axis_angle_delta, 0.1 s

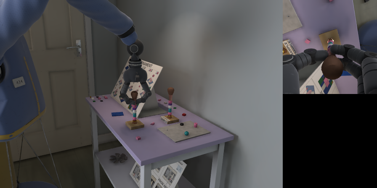R 699 -12 119, 0 0 -100, -98 -17 0, 2, tips 0 -14 158, 15 10 160, -15 11 160. Base. Camera 821 -1088 508, -8 95 -30, 100 9 0

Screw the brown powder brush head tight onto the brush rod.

position: 0.0 0.0 0.0; rotation: -0.02 0.00 -1.00 24.5; gripper: 0.0; thumb: 0.0 0.6 -0.3; index: 0.0 -0.4 -0.3; middle: 0.0 -0.6 -0.3
base: 0.0 0.0 0.0
